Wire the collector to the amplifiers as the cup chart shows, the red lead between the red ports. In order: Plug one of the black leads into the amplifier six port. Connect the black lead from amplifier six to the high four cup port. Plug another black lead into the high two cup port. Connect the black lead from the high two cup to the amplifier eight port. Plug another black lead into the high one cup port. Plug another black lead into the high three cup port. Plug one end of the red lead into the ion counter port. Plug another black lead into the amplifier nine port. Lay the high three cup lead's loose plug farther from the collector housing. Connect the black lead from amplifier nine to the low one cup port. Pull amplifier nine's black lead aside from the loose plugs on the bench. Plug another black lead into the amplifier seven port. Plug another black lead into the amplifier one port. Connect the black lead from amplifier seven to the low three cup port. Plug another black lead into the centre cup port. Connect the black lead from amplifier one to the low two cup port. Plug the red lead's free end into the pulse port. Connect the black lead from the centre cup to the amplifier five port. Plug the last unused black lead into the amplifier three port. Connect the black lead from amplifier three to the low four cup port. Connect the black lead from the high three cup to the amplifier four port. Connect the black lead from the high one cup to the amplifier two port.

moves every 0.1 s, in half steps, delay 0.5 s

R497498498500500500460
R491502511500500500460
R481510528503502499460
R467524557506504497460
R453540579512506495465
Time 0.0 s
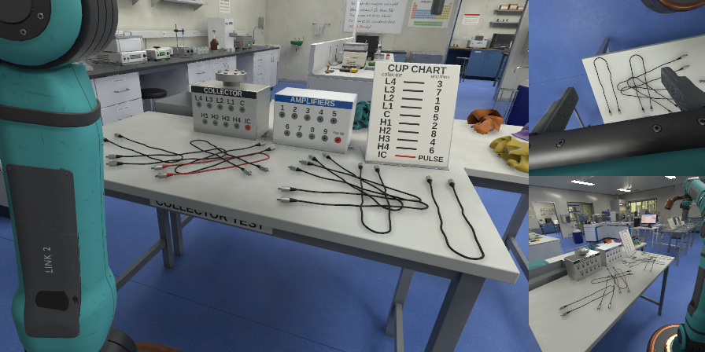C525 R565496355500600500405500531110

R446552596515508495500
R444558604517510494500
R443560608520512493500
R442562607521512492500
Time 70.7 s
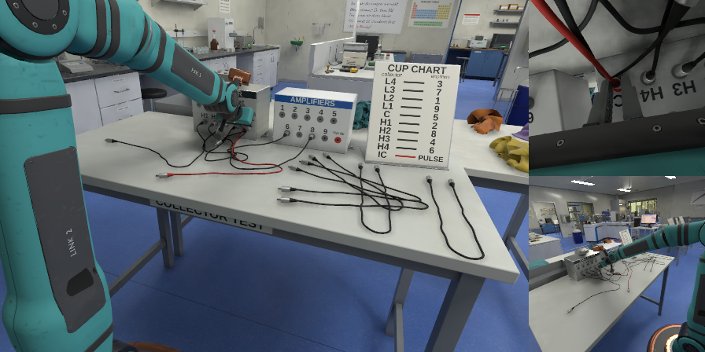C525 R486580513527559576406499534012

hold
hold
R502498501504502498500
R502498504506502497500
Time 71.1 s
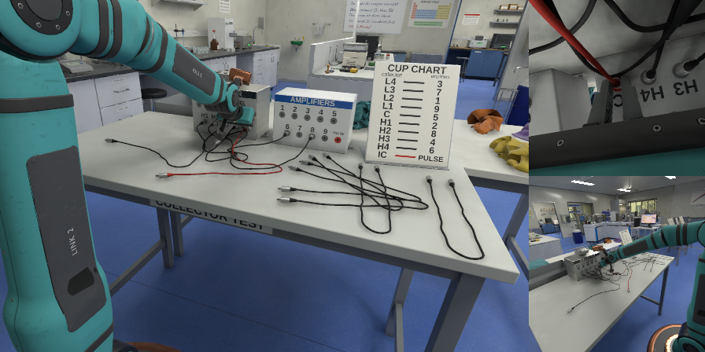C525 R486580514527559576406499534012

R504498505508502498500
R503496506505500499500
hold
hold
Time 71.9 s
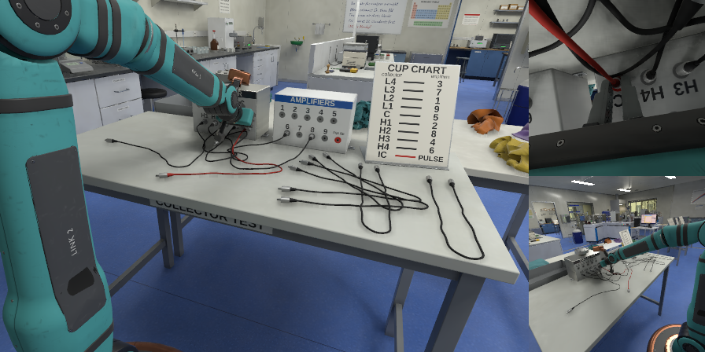C525 R486580514528557577406499535012

R500498496500500500500
hold
hold
hold
R500498496500500500510
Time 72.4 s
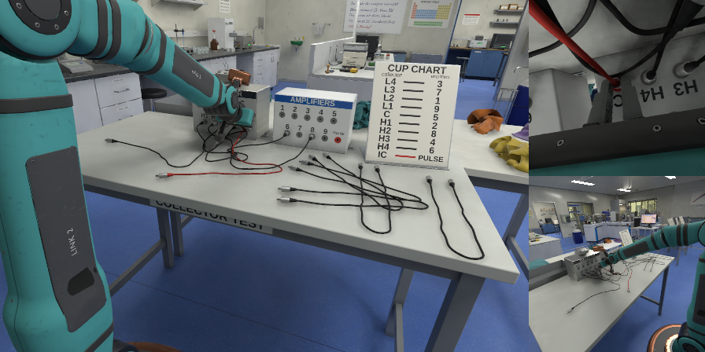C525 R486580514529556578406500535012

hold
hold
hold
R499494497
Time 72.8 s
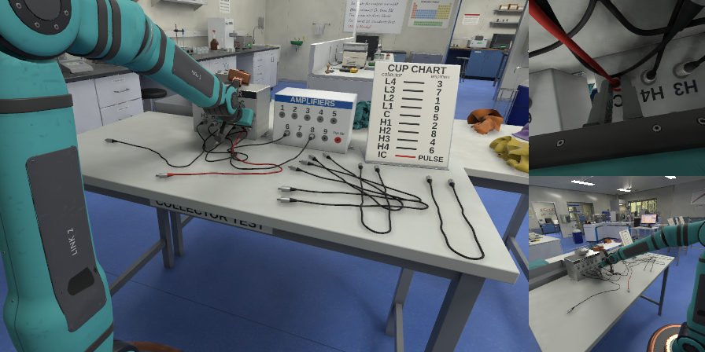C525 R486580514529556578406500535012

R497480485497498501500
R498464468496496502500
R506450450494490503500
R518448438492486502504
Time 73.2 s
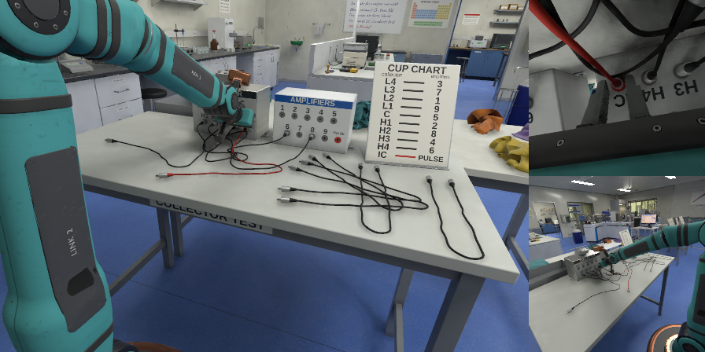C525 R486580513529556578406500535022

R542456432489480503500
R566468427486476504500
R591480428486472504500
R603490431487468502500
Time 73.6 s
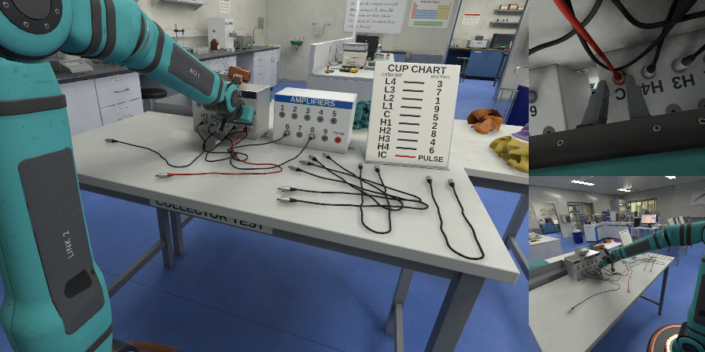C525 R487576509526558577405499533022

R613496434490466501500
R616498436493466500500
R617500439496466500500
R618498442500466500500
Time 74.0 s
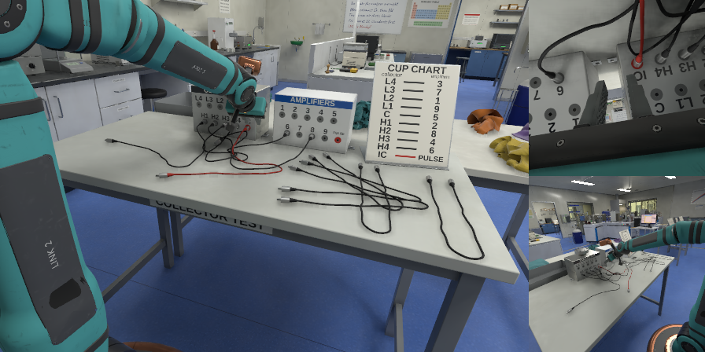C525 R494570498517563576402499522026

R620502443504466500500
R620502445509466501500
R619508447511468502500
R616518452512470503500
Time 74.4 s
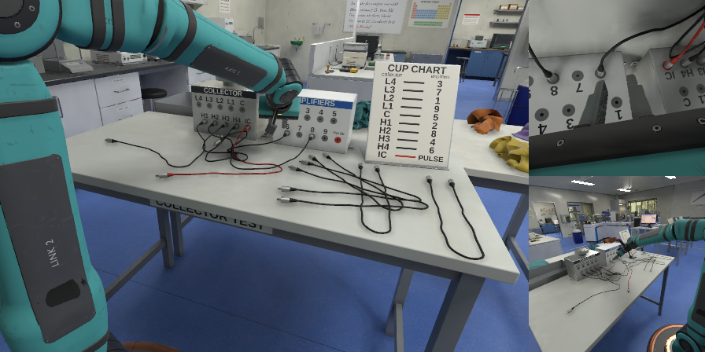C525 R514569487501567574400499502026

R598530463511476504500
R572540475510482503500
R541540489506488501500
R517536498
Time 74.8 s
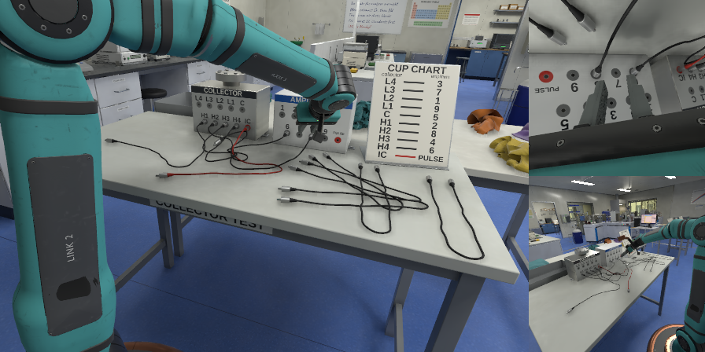C525 R535570477485565575402499481026

R505526503
hold
R498504499500500500500
hold
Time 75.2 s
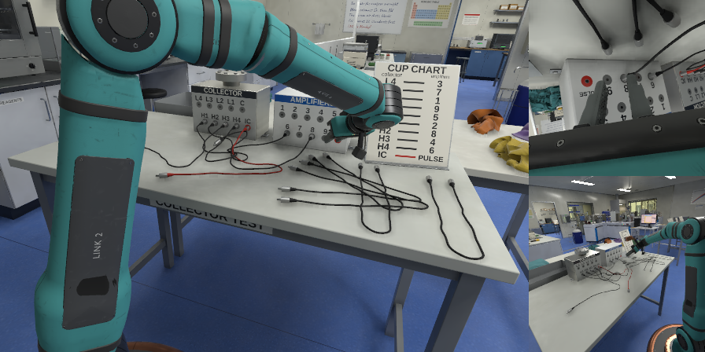C525 R551575471473559576405499468026

hold
R498496499
hold
hold
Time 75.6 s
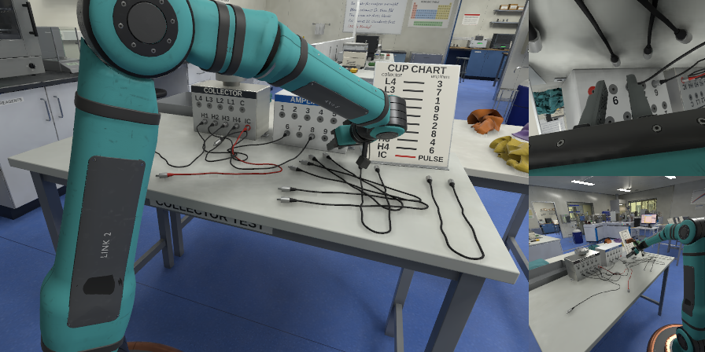C525 R553580471472559576406500466026

R497494501
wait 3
R489510515
R483522529501498498500
R479534536
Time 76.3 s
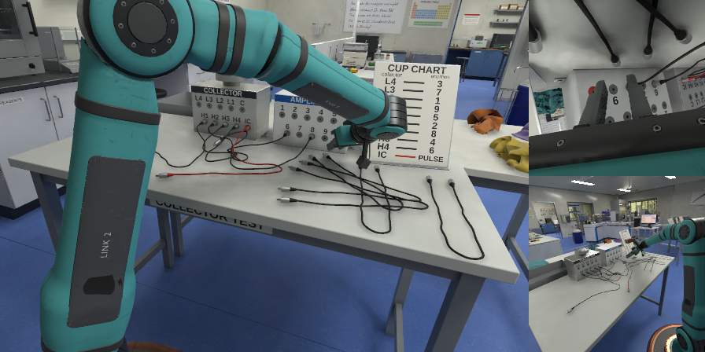C525 R553580471472559576406499466026

R483536532
R488534521
R493530512
R495520504
